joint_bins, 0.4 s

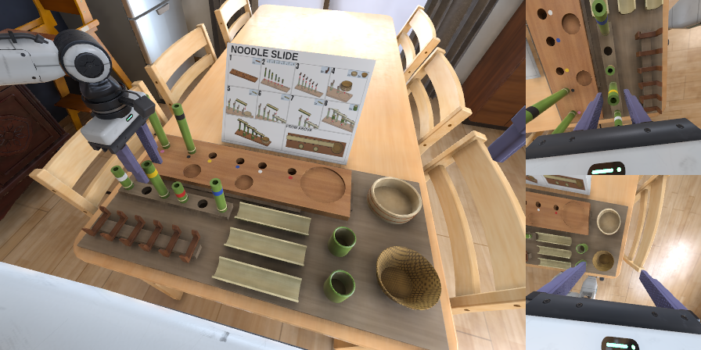R joints 128 56 -103 104 115 -103 48, 409 -285 1073, 0 0 -100, 0 -100 0, 128. L joints 112 68 -123 107 95 -76 -54, 421 365 852, 0 0 -100, -100 1 0, 50. Torso joints 316. Base. Head 14 52. Camera 143 18 1278, 60 15 -79, 24 -97 0

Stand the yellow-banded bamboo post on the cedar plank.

128 128 128 128 128 128 128 255 119 127 127 127 123 137 129 100 128 128 128 128 128 128
